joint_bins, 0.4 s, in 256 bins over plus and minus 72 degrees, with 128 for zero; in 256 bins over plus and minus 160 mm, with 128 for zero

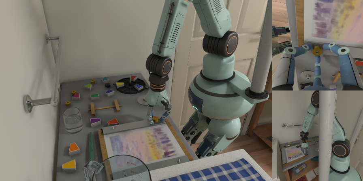R joints -22 24 128 -8 21 51, 332 147 861, 0 0 -100, 93 -37 0, 37, tips 0 -26 146, 23 13 147, -23 14 147. Torso joints 275. Base. Camera 598 806 1425, -23 -83 -51, -96 26 0

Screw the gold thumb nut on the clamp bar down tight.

127 128 128 126 129 131 17 128 133 128 123 125 128 133 125 128 128 128 128 128
